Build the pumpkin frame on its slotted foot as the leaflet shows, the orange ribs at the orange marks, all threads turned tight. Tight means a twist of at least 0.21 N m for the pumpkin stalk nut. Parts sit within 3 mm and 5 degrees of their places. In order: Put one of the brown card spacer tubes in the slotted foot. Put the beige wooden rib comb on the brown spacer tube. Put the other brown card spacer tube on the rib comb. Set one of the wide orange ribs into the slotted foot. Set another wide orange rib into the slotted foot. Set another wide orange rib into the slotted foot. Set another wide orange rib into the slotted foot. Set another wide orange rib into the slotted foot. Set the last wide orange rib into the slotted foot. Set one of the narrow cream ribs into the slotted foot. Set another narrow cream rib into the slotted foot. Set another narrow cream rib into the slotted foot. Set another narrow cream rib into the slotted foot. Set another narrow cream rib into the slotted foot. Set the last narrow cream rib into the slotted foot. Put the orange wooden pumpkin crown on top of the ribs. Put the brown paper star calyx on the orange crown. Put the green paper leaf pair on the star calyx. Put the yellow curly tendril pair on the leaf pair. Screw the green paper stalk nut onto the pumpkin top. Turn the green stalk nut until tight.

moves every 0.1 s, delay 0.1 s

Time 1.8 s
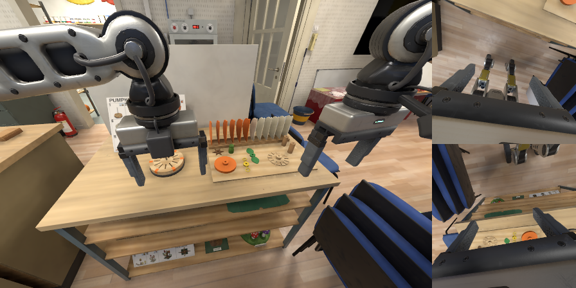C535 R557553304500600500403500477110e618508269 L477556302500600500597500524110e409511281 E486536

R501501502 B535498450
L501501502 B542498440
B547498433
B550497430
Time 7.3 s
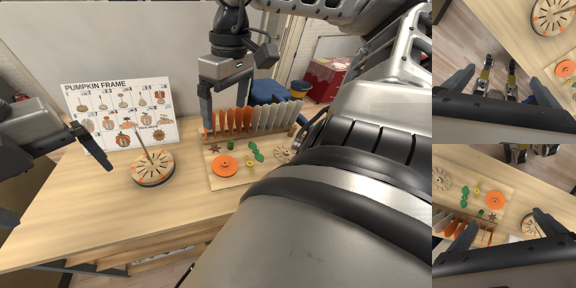C545 R505549325500600500433500426110e576504330 L440553278500600500567500574110e396508223 E452545

R502502502502501498500 L491500483
R504503503503502496500 L486500474
R505504504503503495500 L483500467
R507506506505504493500 L481500463
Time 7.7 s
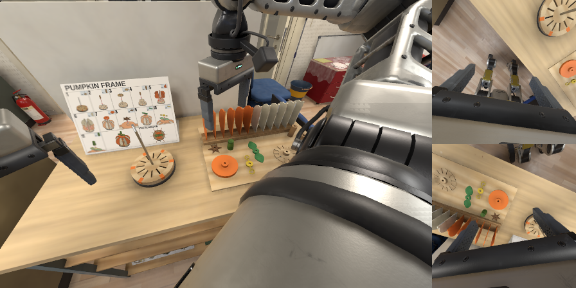C545 R506550326504600503431505428110e575503330 L436553270500600500567500574110e393509216 E452545

R510507508506505492500 L481500462
R512506511507506491500 L481500463
R514505513508508490500 L480500463e496505456
R516504515509511490500 L480500462e498507453
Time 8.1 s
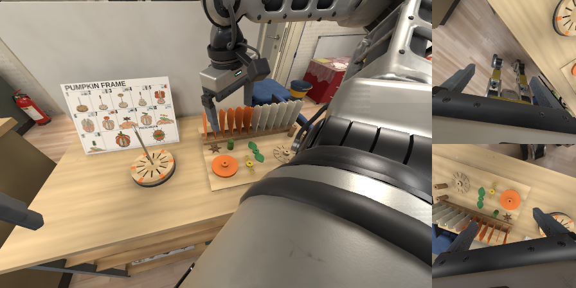C545 R510553330517598511427520435110e573500330 L427553254500600501567500574110e388512198 E452545

R519503517509513491500e498490496 L480500462e502510453
R521500519508515492500e501486490 L481500463e504509453
R523498520508517494500e503482485 L481500463
R524496520507520496500e506481482 L483500466
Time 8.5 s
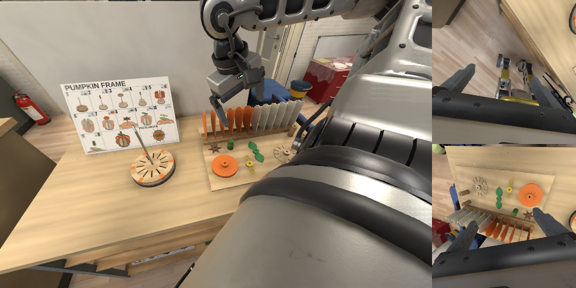C545 R519554338533593518419537455110e572495327 L419553237500600501567499574110e388515176 E452545

R526495519506522498500e509487483 L485500471
R528495520506523501500e512490481 L489499480
R530494520506525503500e516493480 L493500487
R533493519505528505500e521501481 L497500493
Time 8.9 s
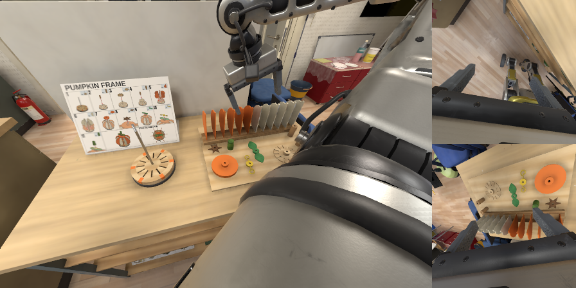C545 R531552347539591514410541488110e576489320 L413553226500600501567499574110e393520161 E452545

R535495519505529508460e523506480
R538497518504530511460e524507476
R540498517504532514460e524506472
R542502515503534517472e523507471
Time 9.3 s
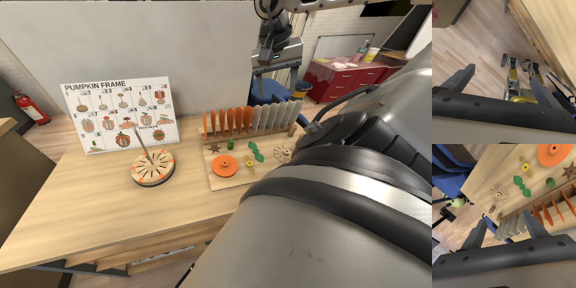C545 R547550355530595503409527532062e586491310 L413553225500600500567500574110e394520159 E452545

R544506515502535519500
R545512514502535521500
R545518513501536523500
R545526512500536525500
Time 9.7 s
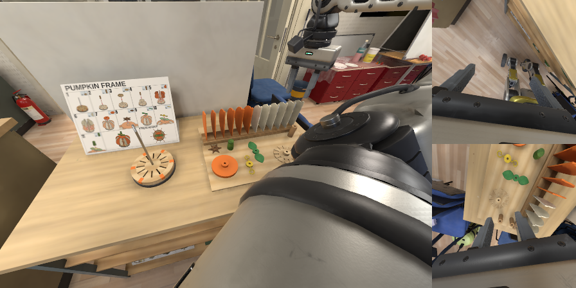C545 R566554361499600498435501576044e596495298 L413553225500600500567500574110e393520159 E452545

R544533512500536527500
R541542512499536527500
R538548512498535526500
R530551511497532524500
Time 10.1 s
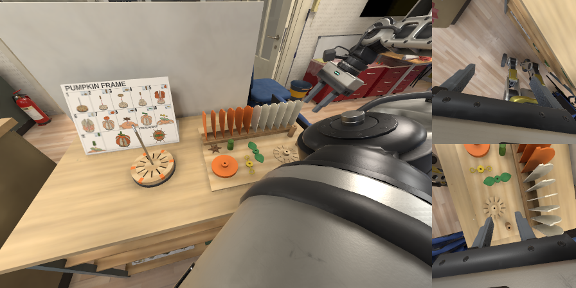C545 R585570366460591508488486598044e603507291 L413553225500600500567500574110e393520159 E452545

R523551511497528521500
R516547511497523517500
R511542510497519514500
R508534508497515510500
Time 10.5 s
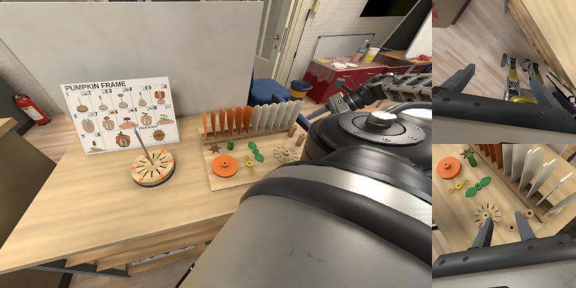C545 R594591371440576525530493595044e606523292 L413553225500600500567500574110e393520159 E452545

R505527507498512507500
R503518505499508504500
R502511503499504502500
R501505501499502501500
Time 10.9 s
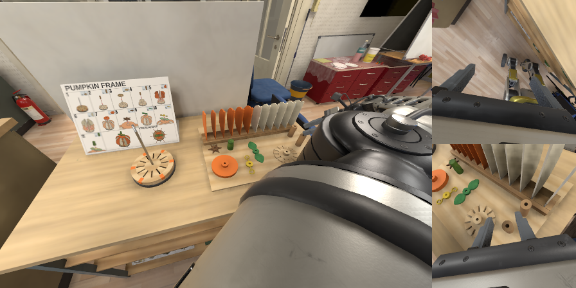C545 R596601374437571532545499589044e606533295 L413553225500600500567500574110e393520159 E452545

hold
hold
R500507500
R501515500
